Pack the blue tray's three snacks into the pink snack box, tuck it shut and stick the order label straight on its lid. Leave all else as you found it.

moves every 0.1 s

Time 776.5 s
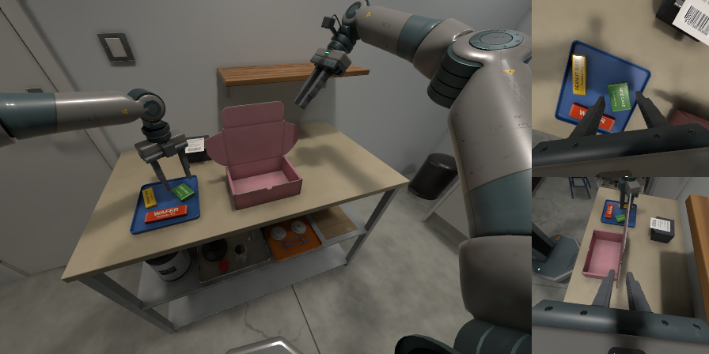C541 R527556406445581481468500595026e590517339 L422610368501600500565500576068e373530299

hold
hold
L499499499
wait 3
L500498498
hold
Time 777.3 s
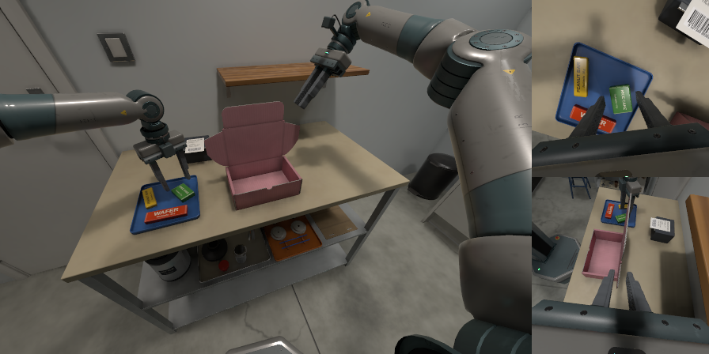C541 R527556406445581481468500595026e590517339 L421611369500600500565500576068e372530299

hold
hold
L500506498
L500513499
L500520498
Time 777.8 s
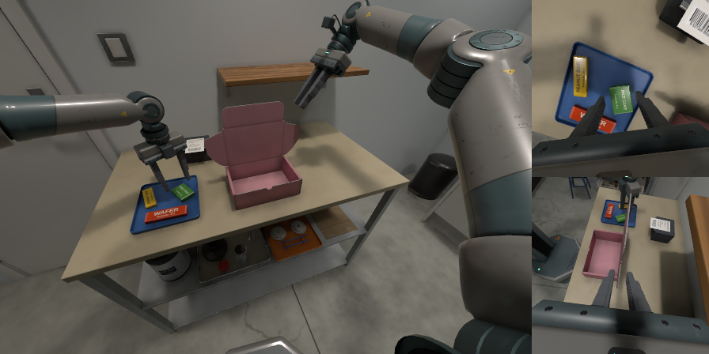C541 R527556406445581481468500595026e590517339 L421612368500600500565500576068e372531299

L501523499
L501522498
L500518499
L500512499
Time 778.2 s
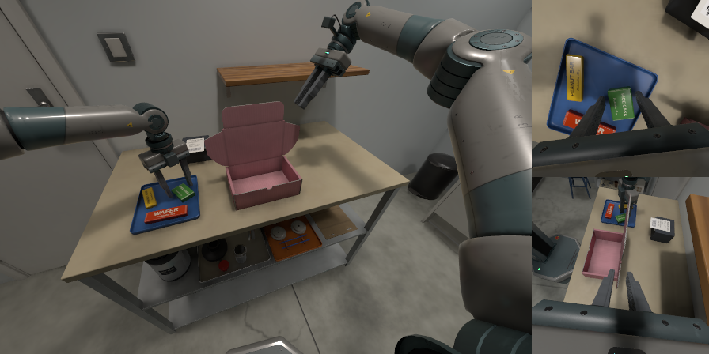C541 R527556406445581481468500595026e590517339 L421619368500600500565500576068e372535300

hold
hold
hold
L500499499500501500480
